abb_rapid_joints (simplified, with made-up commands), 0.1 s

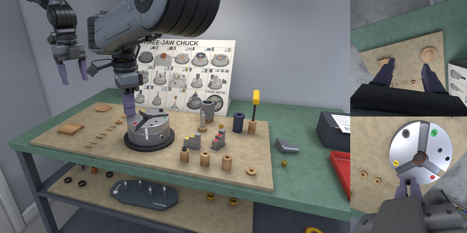R joints -6 -8 -55 79 53 -78 48, 246 64 104, -1 0 -100, -72 -70 0, 12. L joints 18 56 -50 101 -68 -37 0, 330 330 160, 0 0 -100, 91 -40 0, 62. Torso joints 786. Base. Camera -302 -285 382, 85 31 -43, 33 -94 -2
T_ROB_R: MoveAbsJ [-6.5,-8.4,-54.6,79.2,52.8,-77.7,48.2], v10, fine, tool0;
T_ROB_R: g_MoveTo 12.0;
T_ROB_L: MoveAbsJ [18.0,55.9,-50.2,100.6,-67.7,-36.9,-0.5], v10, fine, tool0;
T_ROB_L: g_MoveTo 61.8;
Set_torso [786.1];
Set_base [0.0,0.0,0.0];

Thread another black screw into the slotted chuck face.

T_ROB_R: MoveAbsJ [-6.8,-8.8,-54.4,79.0,53.9,-76.7,74.8], v20, fine, tool0;
T_ROB_R: g_MoveTo 0.1;
T_ROB_L: MoveAbsJ [18.0,55.9,-50.2,100.6,-67.8,-36.9,-0.4], v10, fine, tool0;
